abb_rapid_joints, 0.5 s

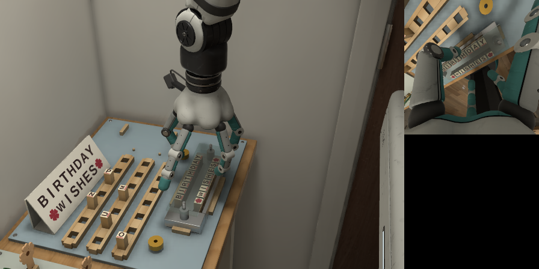R joints 28 36 121 0 23 150, 443 -205 79, 0 0 -100, -100 -3 0, 74, tips 0 -45 147, 115 -37 127, 26 36 147, -26 36 147, -112 -36 129. Torso joints 769. Base. Camera 234 445 597, 25 -78 -57, -95 -31 0
MoveAbsJ [28.2,36.3,121.0,0.1,22.6,149.8], vmax, fine, tool0;
g_MoveTo 73.7;
Set_thumb [0.0,-45.0,146.7];
Set_index [115.5,-37.0,126.6];
Set_middle [26.3,36.5,146.6];
Set_ring [-26.3,36.0,146.5];
Set_little [-112.2,-36.4,129.0];
Set_torso [768.7];
Set_base [0.0,0.0,0.0];

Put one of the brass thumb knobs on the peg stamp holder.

MoveAbsJ [28.3,30.7,122.1,0.1,27.3,149.8], vmax, fine, tool0;
g_MoveTo 73.5;
Set_thumb [0.0,-45.2,146.8];
Set_index [117.4,-37.7,124.3];
Set_middle [26.2,36.0,146.7];
Set_ring [-26.3,35.8,146.5];
Set_little [-112.1,-36.4,129.1];
Set_base [0.0,0.1,0.0];
